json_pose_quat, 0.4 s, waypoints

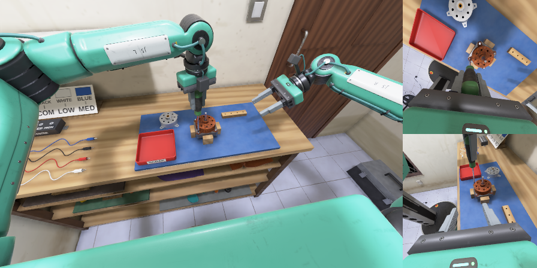R 506 -295 202, 0 82 -58, 100 0 1, 60. L 537 -74 220, 0 0 -100, 37 -93 0, 29. Base. Head -10 50. Camera 130 -16 548, 63 -11 -77, -17 -98 0
{"right": {"position": [0.506, -0.295, 0.202], "rotation": [0.324, -0.626, -0.630, -0.326], "gripper": 0.060}, "left": {"position": [0.537, -0.074, 0.220], "rotation": [0.001, 0.982, 0.186, -0.002], "gripper": 0.029}, "base": [0.000, 0.000, 0.000], "head": [-0.175, 0.871]}

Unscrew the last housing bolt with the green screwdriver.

{"left": {"position": [0.537, -0.074, 0.221], "rotation": [0.000, 0.782, 0.624, -0.002], "gripper": 0.000}}
